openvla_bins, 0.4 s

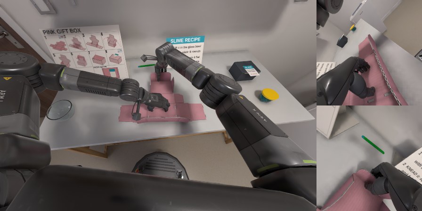R 2 -176 704, 1 73 68, -17 -67 72, 0, tips 16 41 124, 21 56 125, 3 54 126, -12 52 122, -28 51 109. L -2 27 580, 1 43 90, -99 11 -4, 59, tips 9 -14 124, 20 -90 126, 4 -87 125, -12 -88 121, -27 -90 109. Base. Head 6 54. Camera 1324, -1 -53 -85

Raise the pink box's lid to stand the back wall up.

129 128 129 128 128 128 0 128 128 128 128 128 128 128 128 128 128 128 128 128 128 128 128 128 129 128 128 128 204 134 131 127 129 129 128 128 128 128 128 128 128 128 128 128 128 128 128 128 128
